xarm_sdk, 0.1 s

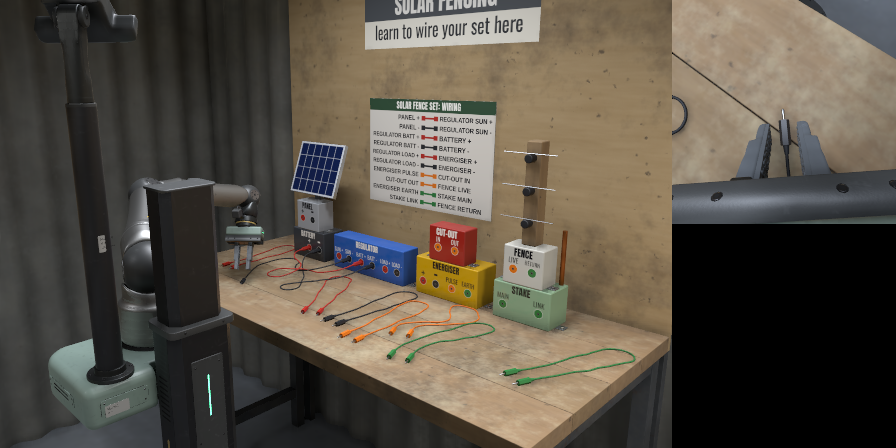R 332 -442 52, -33 38 -87, 76 65 0, 25. Base. Camera -1193 587 630, 71 -66 -24, -68 -73 -1
arm.set_servo_cartesian([332.2, -442.2, 51.9, -179.8, -29.9, 130.5])
arm.set_gripper_position(189)
base.move(0.0, 0.0, 0.0)

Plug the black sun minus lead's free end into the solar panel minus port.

arm.set_servo_cartesian([332.7, -442.5, 51.3, -180.3, -30.1, 130.7])
base.move(-0.1, 0.0, 0.0)
